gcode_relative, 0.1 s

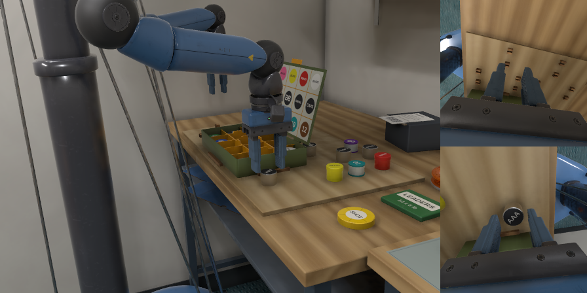R 259 -175 55, 0 0 -100, -100 -1 0, 46. L 309 325 136, 0 0 -100, 100 6 0, 29. Base. Camera -80 -958 376, 27 91 -31, 95 -31 -6

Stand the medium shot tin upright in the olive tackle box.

T1 G91 G1 X0.1 Y0.2 Z-2.5
